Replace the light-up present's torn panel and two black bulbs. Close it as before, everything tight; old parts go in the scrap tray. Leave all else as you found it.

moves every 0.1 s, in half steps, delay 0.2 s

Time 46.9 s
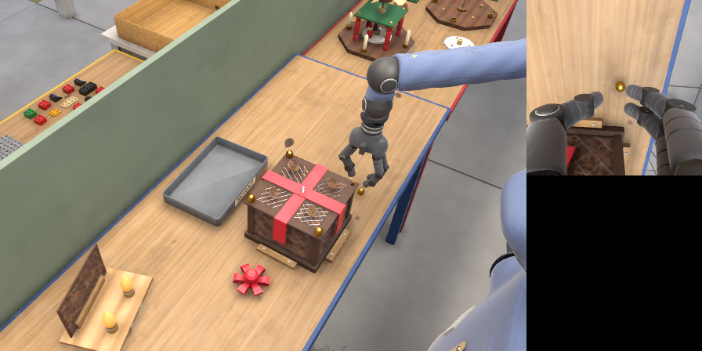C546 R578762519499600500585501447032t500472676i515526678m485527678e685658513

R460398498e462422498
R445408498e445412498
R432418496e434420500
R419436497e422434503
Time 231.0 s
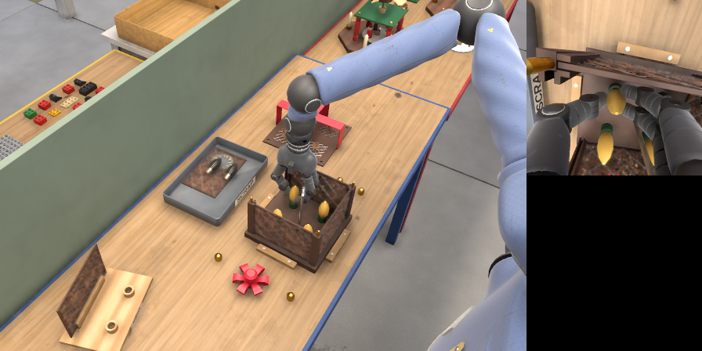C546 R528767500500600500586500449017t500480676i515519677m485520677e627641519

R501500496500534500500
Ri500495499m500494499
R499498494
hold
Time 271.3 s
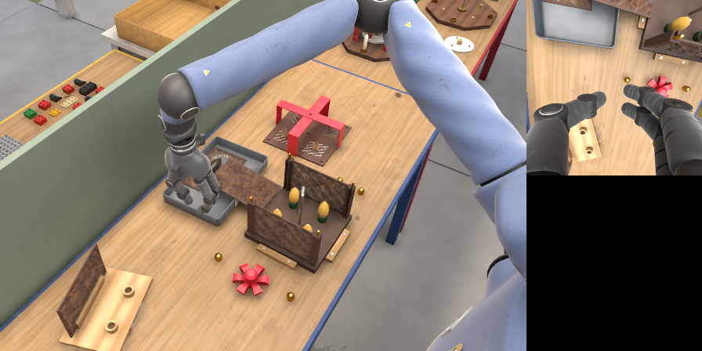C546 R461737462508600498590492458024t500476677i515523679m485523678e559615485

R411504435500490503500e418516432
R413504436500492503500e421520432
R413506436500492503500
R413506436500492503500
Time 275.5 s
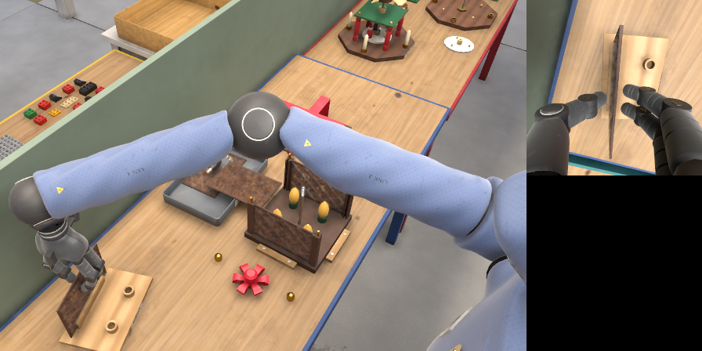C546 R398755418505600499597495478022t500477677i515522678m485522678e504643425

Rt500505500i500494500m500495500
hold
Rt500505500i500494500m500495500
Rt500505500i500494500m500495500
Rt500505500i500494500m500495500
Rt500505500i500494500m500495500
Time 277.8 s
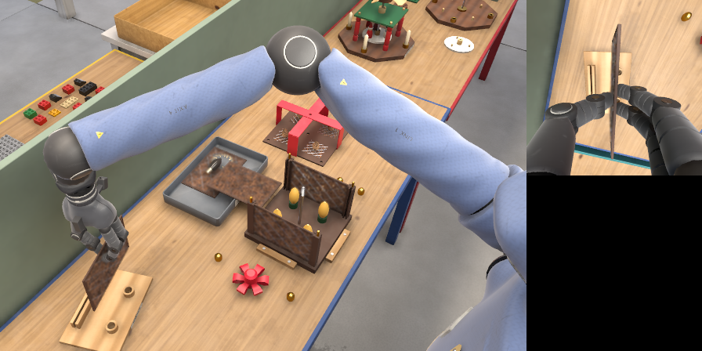C546 R418734425504600498596496474000t500488676i515510678m485510678e520622444

R603460531497506498500
R603460531497506498500e581466569
R603460531497506498500
R601460530498506499500
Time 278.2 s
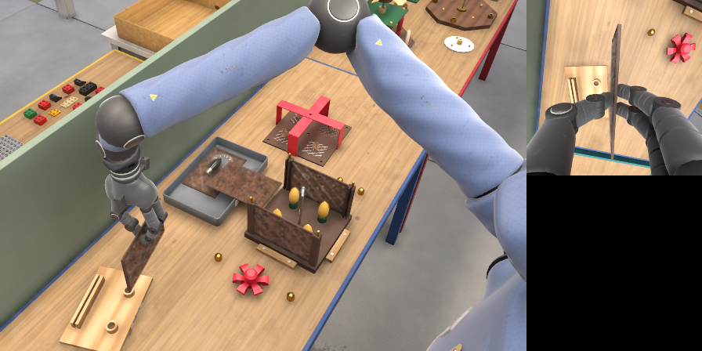C546 R439725432503600497595496469000t500488676i515510678m485510678e538613464

R600460532498508499500
R602458533
R602460533498506496500e592480550
R603464531497508498500e594482547
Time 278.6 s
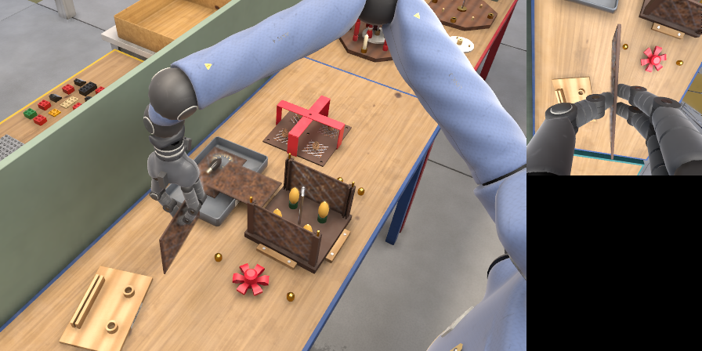C546 R461717440502600496593496465000t500488676i515510678m485510678e558606478

R605468532497508498500
R606474533498506499500
R606482533500506497500e602496540
R606488533500506497500e607476522
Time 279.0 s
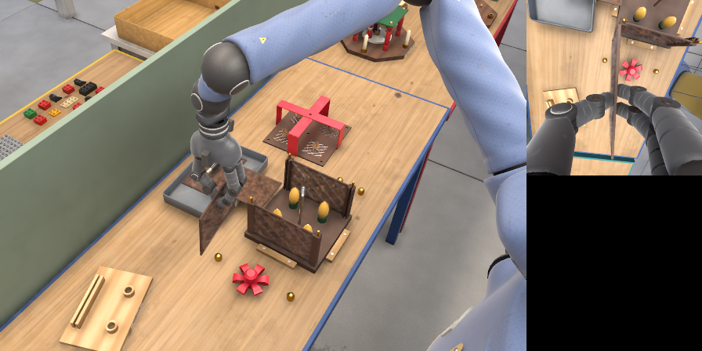C546 R483710447502600494592496460000t500488676i515510678m485510678e580602489

R606490531497506498500e609478518
R607490532497508498500e610498528
R609494533498508499500e611516534
R608496535498506499500e613522531
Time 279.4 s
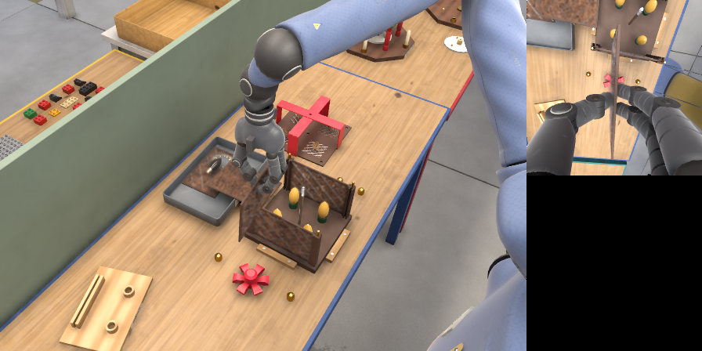C546 R505708455501600493590496456000t500488676i515510678m485510678e603598495

R606494533498506499500e614524526
R606492533498508499500e617528521
R609492533498508499500e618534517
R605496532500506497500e612540515
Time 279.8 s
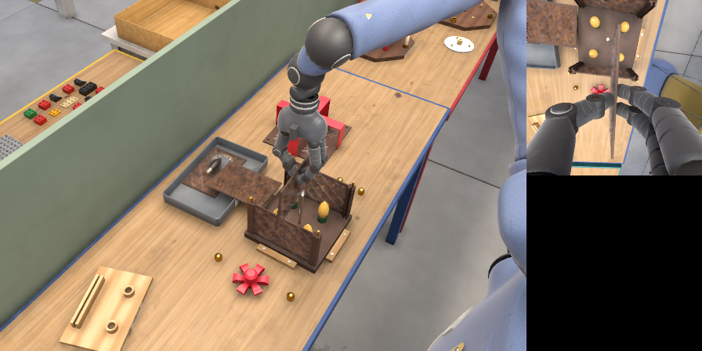C546 R531707464500600491587496451000t500488676i515510678m485510678e635603503

R601502530500506497500e608544513
R582512523e585544511
R548522515500502497500e551536511
R523524506e520524509
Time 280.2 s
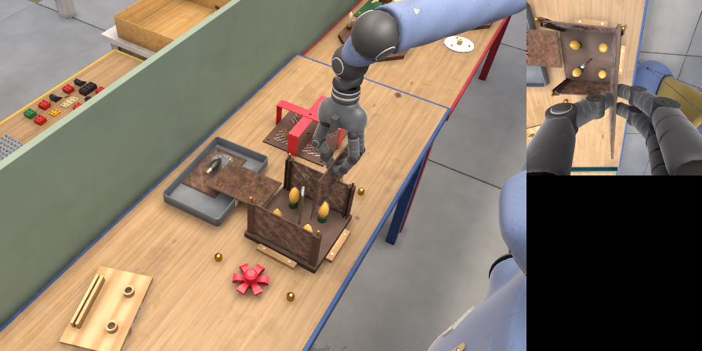C546 R550708470499600490585496447000t500488676i515510678m485510678e653610505

R504512501501502498500e507510505
hold
hold
hold
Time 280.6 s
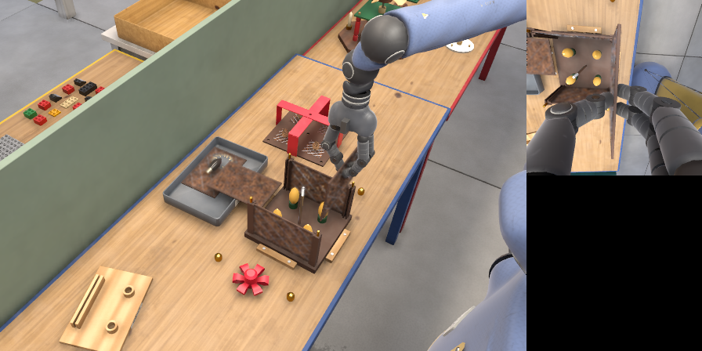C546 R554712472500600490584495446000t500488676i515510678m485510678e660614506

hold
hold
R498496496
hold
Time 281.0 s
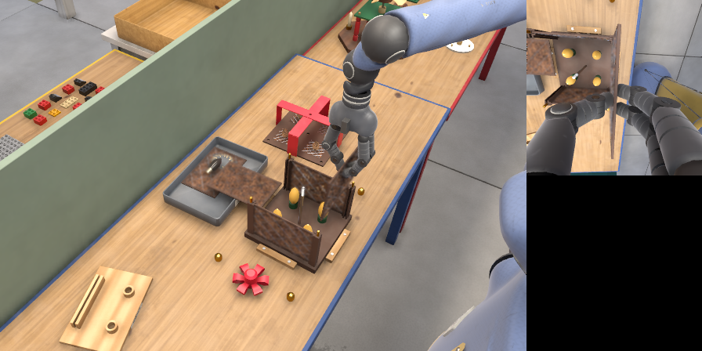C546 R555712472500600490584495446000t500488676i515510678m485510678e660614506

hold
hold
R501500496
R501504496500500497500
R500508497
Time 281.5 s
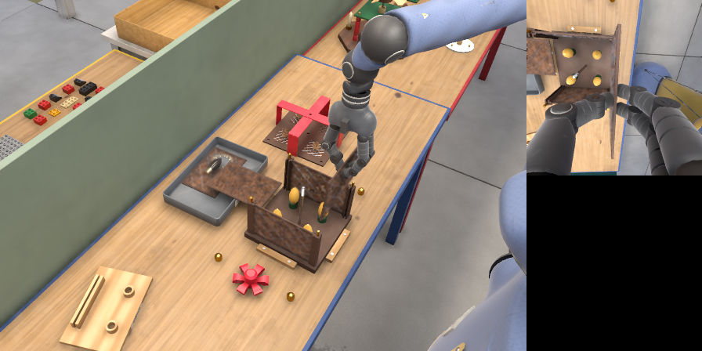C546 R554712472500600490584495446000t500488676i515510678m485510678e660614506

R498508496498502496500
R500508497
R500508497
R501510498
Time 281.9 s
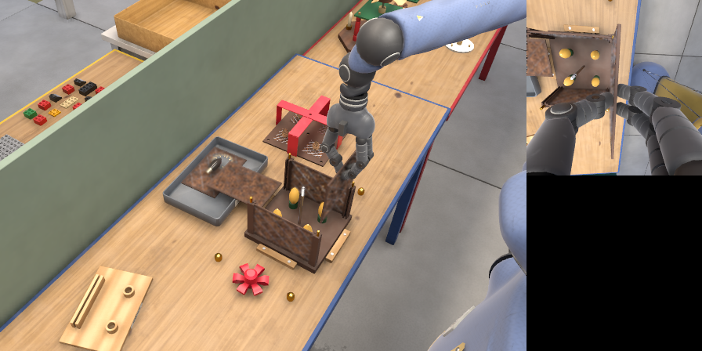C546 R554714471502599489584492446000t500488676i515510678m485510678e658614507

R501508498
R503508500
R503508500
R501508498501500498500
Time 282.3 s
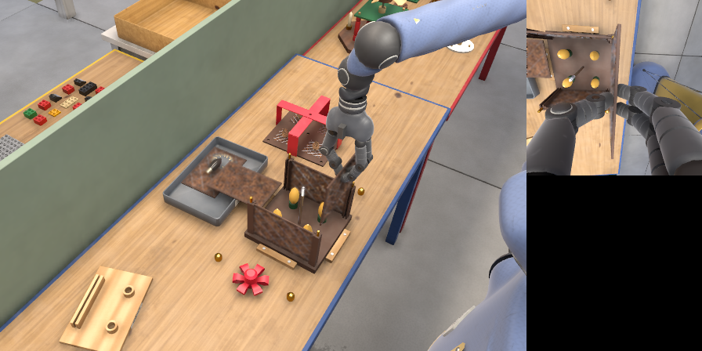C546 R554716472502599489584492446000t500488676i515510678m485510678e657616507

R500508497
R499508494504500498500
R500508493506500499500
R499508492505500496500
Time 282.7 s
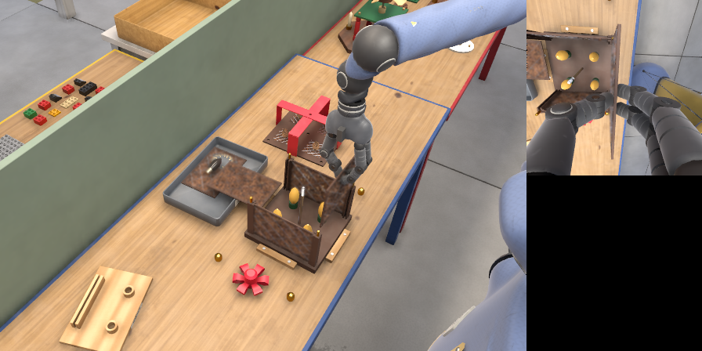C546 R554719472503599489583492446000t500488676i515510678m485510678e656616508

R499508492504500498500
R497508493504500498500
R497508493504500498500
R497508493504500498500
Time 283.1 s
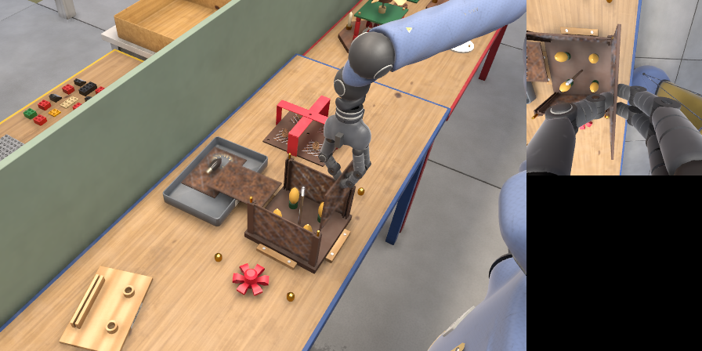C546 R554721471505600493583492445000t500488676i515510678m485510678e653615508

R499508492504500498500e488494499
R499506492504500498500
R497506493
hold
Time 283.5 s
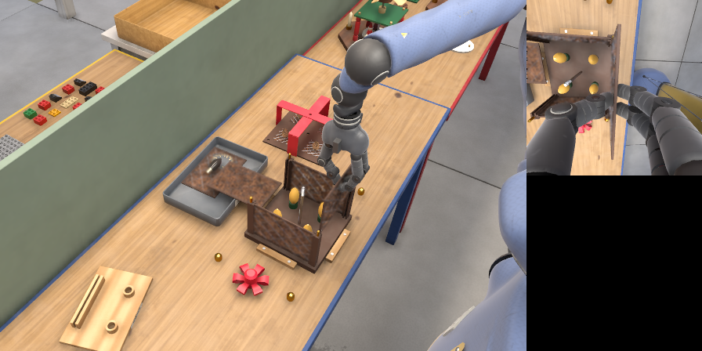C546 R553723470507600496583492445000t500488676i515510678m485510678e648613507

hold
hold
hold
R501516496
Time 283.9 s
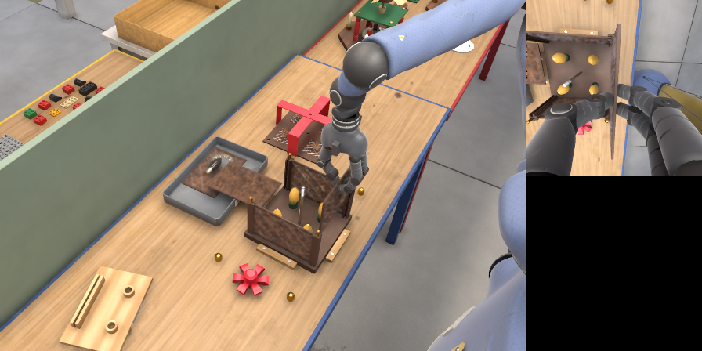C546 R553724470507600496583492445000t500488676i515510678m485510678e647613508

R501538496
R500552497
R500556497e488528514
R501558496
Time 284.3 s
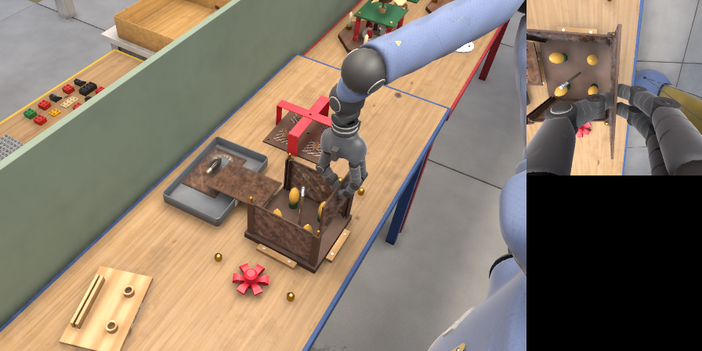C546 R553730470507600496583492445000t500488676i515510678m485510678e646615509

R502558494
R502558497
R501558498e485534514
R500548497e488524511
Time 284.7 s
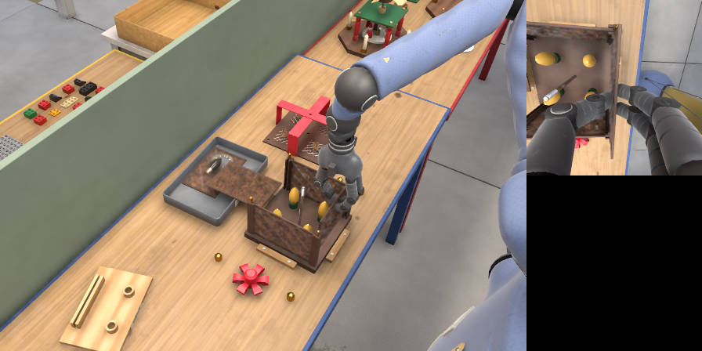C546 R553745470507600496583492445000t500488676i515510678m485510678e641623513

R501536496
R501518496
hold
hold
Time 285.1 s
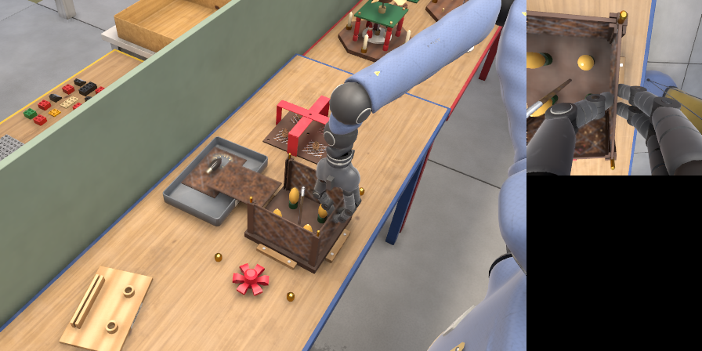C546 R553753470507600496583492445000t500488676i515510678m485510678e638626514

hold
Rt500507497i500494498m500495498
Rt500503499i500498499m500498499
Rt500499500i500501500m500501500
Rt500498500i500502500m500502500
Rt500497500i500503500m500503500
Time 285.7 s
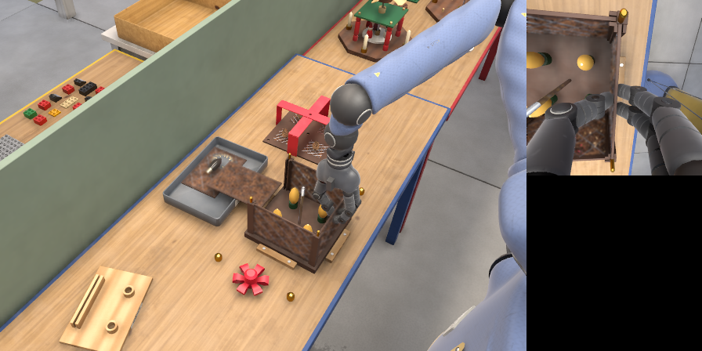C546 R553753470507600496583492445000t500488677i515511678m485511678e639627514

R501494498t500496500i500504500m500504500
R501474498t500488500i500512500m500512500
R500450497t500485500i500516500m500515500
R500432497
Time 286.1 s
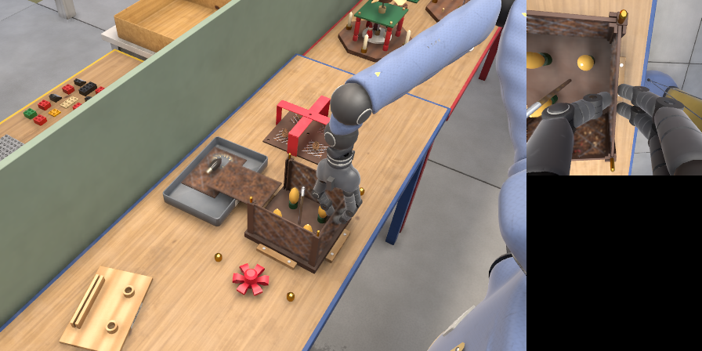C546 R553752470507600496583492445009t500484677i515514679m485515678e639626514

R498422499501502498500e522466483
R489424509498508496500e510464483
R478436521496514492500e495472487
R467460536493522490500e479488495
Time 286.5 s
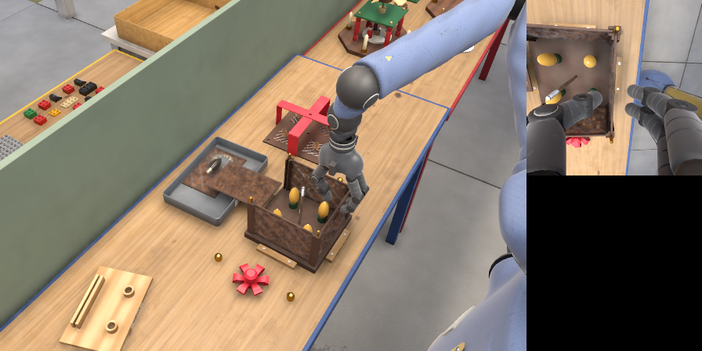C546 R553738470507600496583492444036t500470677i515529679m485528678e643621512

R458482549489530488500e463498501
R456494555488534486500
R456496552488534486500
R456494552488534489500
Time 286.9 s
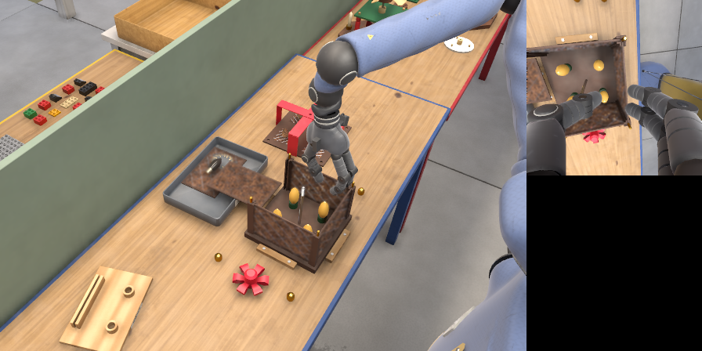C546 R545731480514598486568480429037t500470677i515529679m485529678e636617510

R457494550488534489500
R458494553487532491500e462514505
R458496553486534492500e460514504
R458494553486534492500
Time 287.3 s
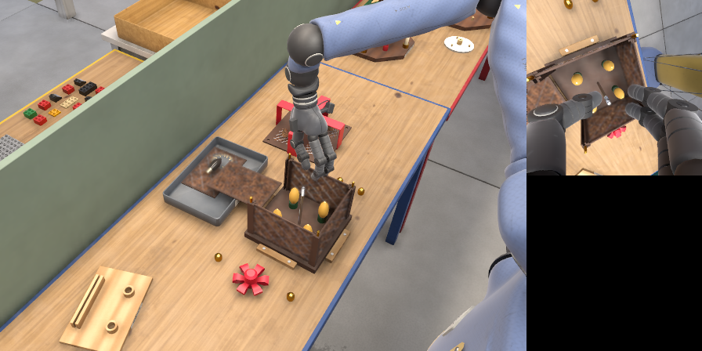C546 R536730490517595473549468419037t500470677i515529679m485529678e630619511

R458494553485534494500e460510501
R458494553486534495500e461502497
R459494552485532497500e463512501
R460496550485532497500e467528509
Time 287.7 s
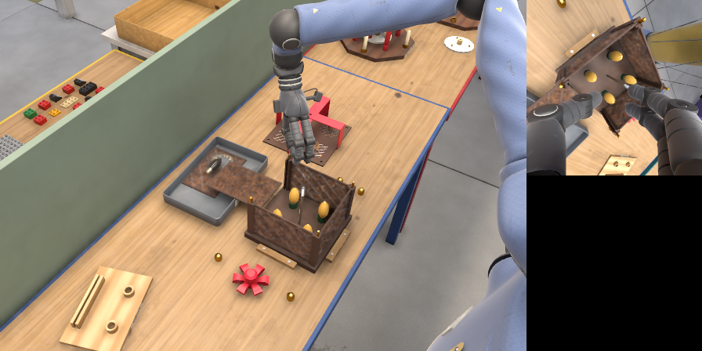C546 R527729502513590458526456414037t500470677i515529679m485529678e622621511

R459496552484534498500e472536512
R459496552483534500500
R460496553484534501500
R463500549484534501500
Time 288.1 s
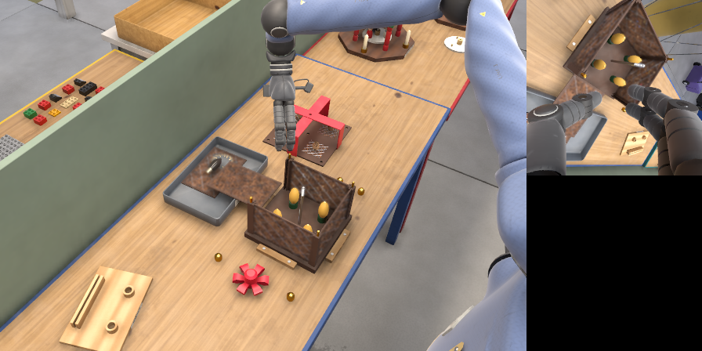C546 R517729513503584445504445416037t500470677i515529679m485529678e615625512

R468508546483534503500
R476530537484534506500
R486554530484534506500
R500582524483534507500
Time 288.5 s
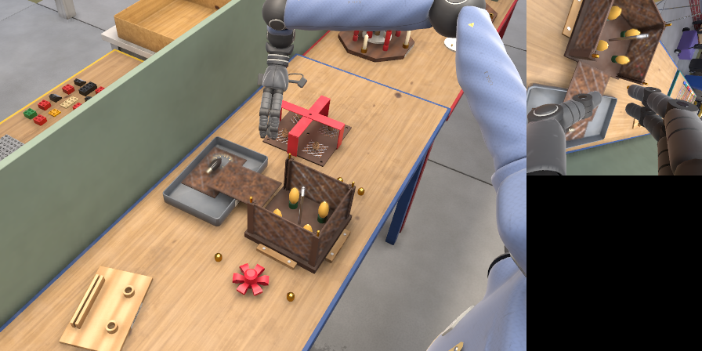C546 R509730524488576436485435425037t500470677i515529679m485529678e612634516

R507598515484534508500
R512602511486532510500
R511596505489528509500
R508582503493520507500
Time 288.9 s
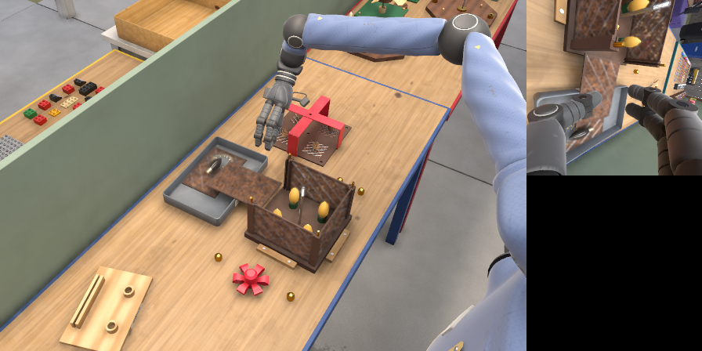C546 R508748529470567432471426439037t500470677i515529679m485529678e625656522

R504568498497512505500
R501554496498506503500
R501540496
R502522497
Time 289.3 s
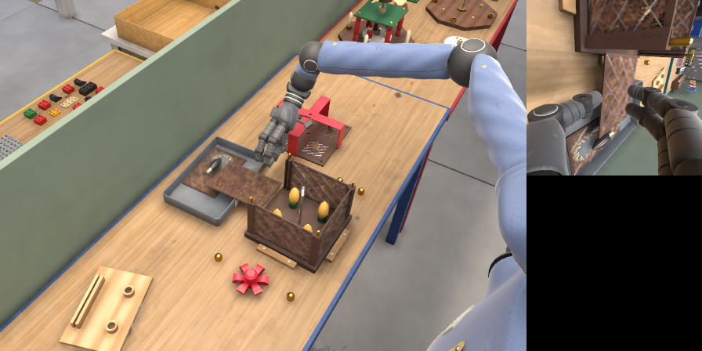C546 R509765530460562433467422447037t500470677i515529679m485529678e636674524

R502506497
hold
hold
R499498494
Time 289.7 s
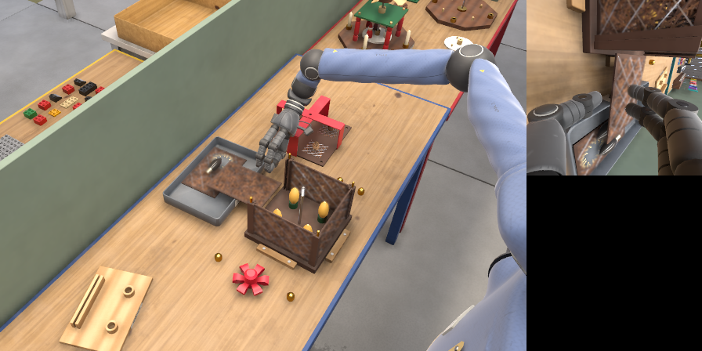C546 R510769530459562433467421448037t500470677i515529679m485529678e636678524

R496502492
R495504489
R495504489
R495502489
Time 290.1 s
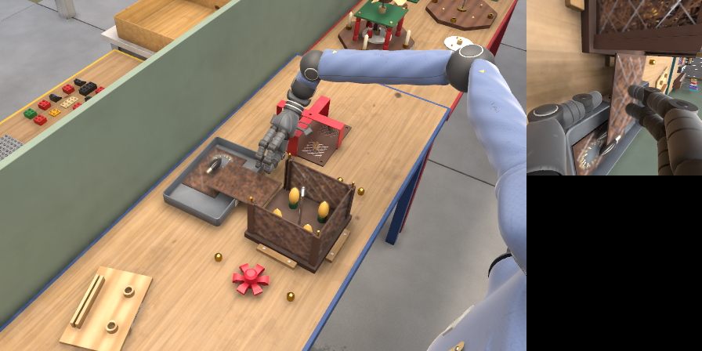C546 R509770529459562433467421448037t500470677i515529679m485529678e636678524

R495502489
R495502489
R495502489
R495504489
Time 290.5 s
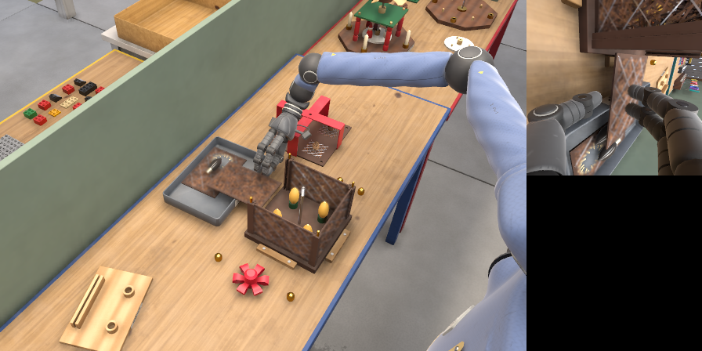C546 R508772528459562433467421448037t500470677i515529679m485529678e636679524

R495504489
R495504489
R495504489
R496504488
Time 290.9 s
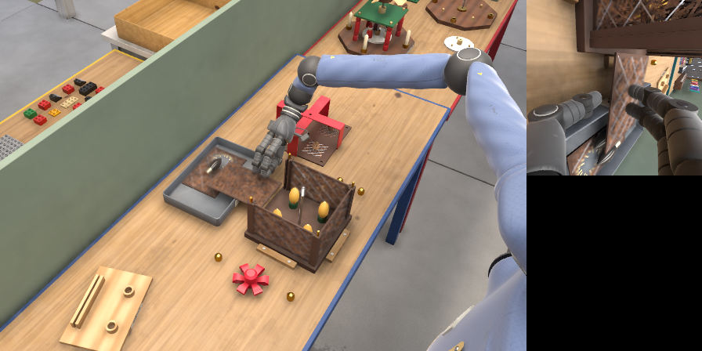C546 R507773526459562433467421448037t500470677i515529679m485529678e636680524

R496504488
R495502489
R494500488
R492498487
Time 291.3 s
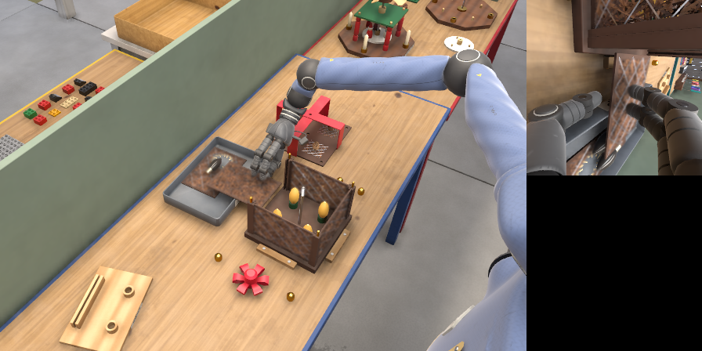C546 R506775524459562433467421448037t500470677i515529679m485529678e635682524

R495498487
R495498487
R495498489
hold
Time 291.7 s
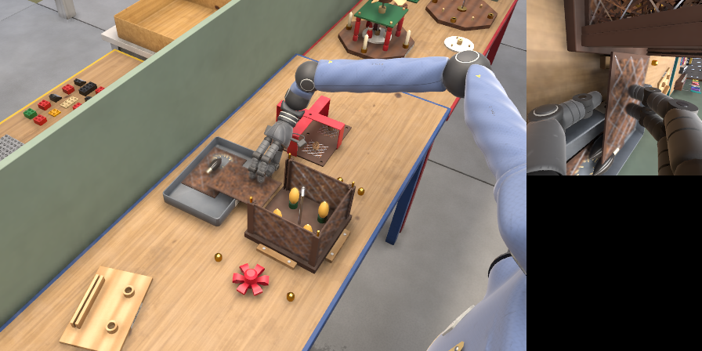C546 R504775522459562433467421448037t500470677i515529679m485529678e635683524

hold
Rt500502500i500497499m500499500
Rt500505500i500494499m500495500
R501496496t500505500i500494500
Rt500505500i500495500m500495500
Rt500505500i500495500m500495500
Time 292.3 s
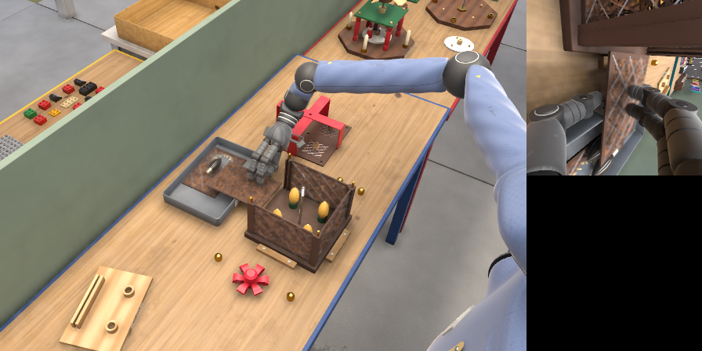C546 R504775521459562433467421448033t500472677i515527678m485528678e635683524

Rt500505500i500495500m500495500
Rt500505500i500495500m500495500
Rt500505500i500495500m500495500
Rt500505500i500495500m500495500
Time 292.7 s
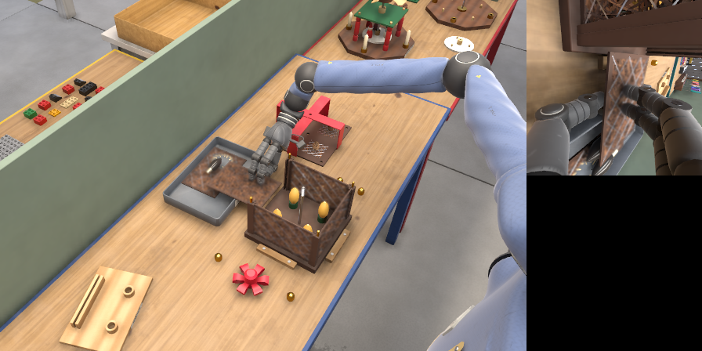C546 R504775521459562433467421448019t500479677i515520678m485520678e635683524

Rt500505500i500495500m500495500
Rt500501500i500499500m500499500
Rt500503498i500498499m500498499
Rt500507497i500495498m500495498
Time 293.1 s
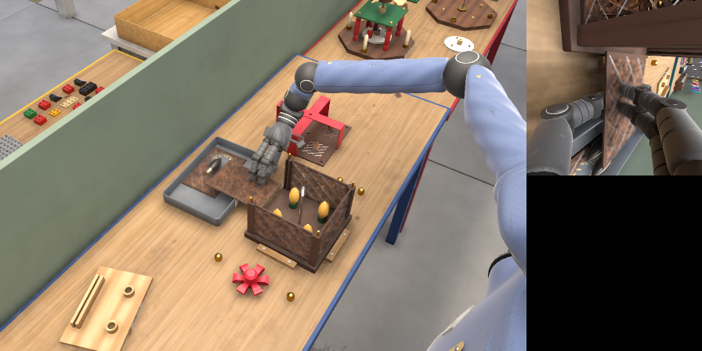C546 R504775521459562433467421448010t500483677i515516679m485516679e635683524

Rt500509496i500494497m500493497
hold
Ri500493497m500493497
hold
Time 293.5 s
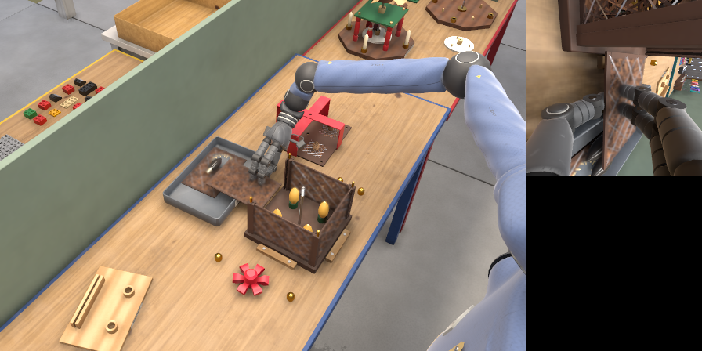C546 R504775521459561433468421448009t500485676i515516678m485516678e635683524

Rt500507498
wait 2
R500490497t500507497i500492497m500492497
R499478494
R499470494t500507497
R497468493i500494499m500493498
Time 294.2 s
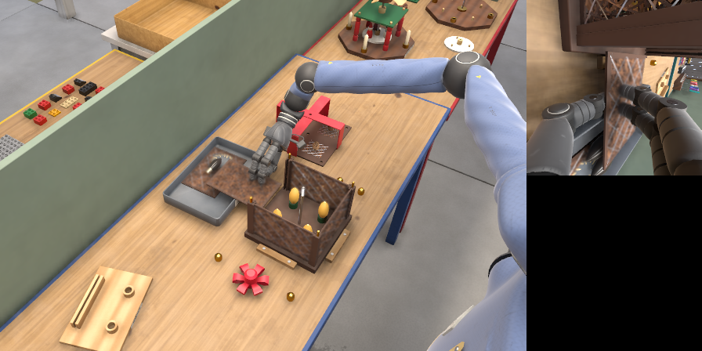C546 R504774521458561433468421448007t500486676i515515677m485516678e635683524

R496468492
R494466491
R494464488
R493466485t500506498
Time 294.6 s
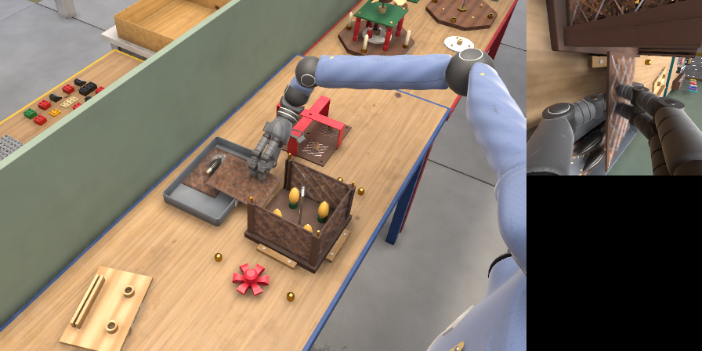C546 R503769520459562433467421448003t500487675i515512677m485513677e637681524

R493468483t500506498i500495498
R493468483m500496499e496486499
R490466486i500494498m500495499
R491466489
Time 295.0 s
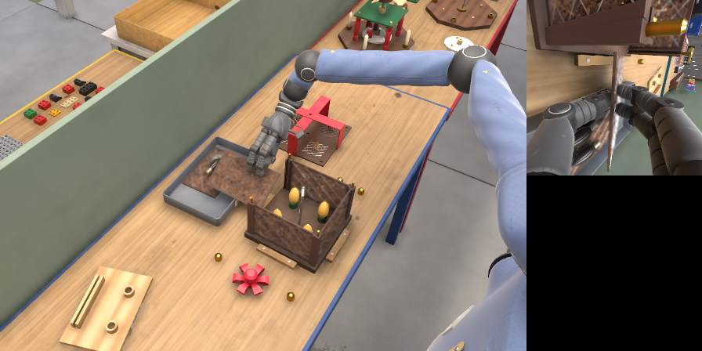C546 R502762518459562433467421448001t500489675i515512677m485512676e637679524

R493468490
R493468495m500495498
R496474499
hold
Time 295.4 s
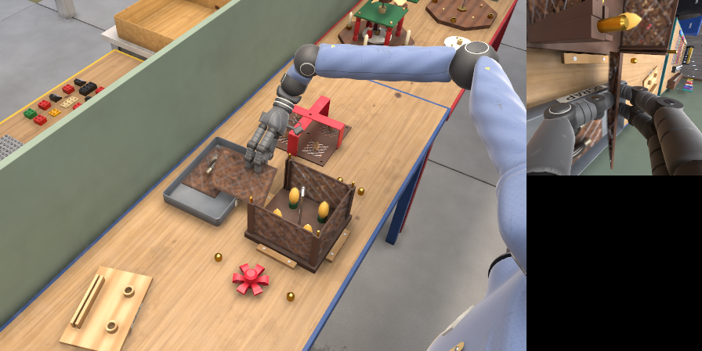C546 R500755516459562433467421448000t500489675i515511677m485512677e637675524

hold
hold
R497484498507496497500
R494468498512492494500t500506498i500493497m500494498
